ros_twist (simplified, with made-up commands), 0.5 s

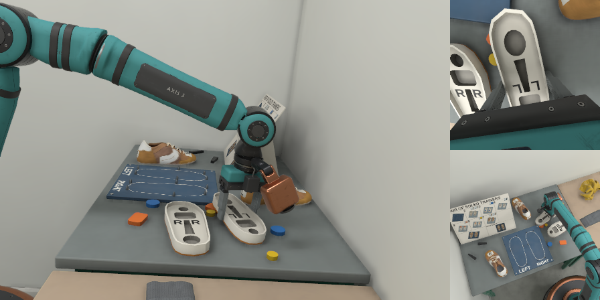R 738 -102 24, -6 6 -100, 98 17 -5, 78. Camera 461 -898 394, 27 93 -24, 96 -25 10

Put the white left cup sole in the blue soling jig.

twist: {linear: {x: -0.004, y: 0.010, z: 0.080}, angular: {x: -0.05, y: -0.04, z: 0.00}}
gripper: {position: 0.077}
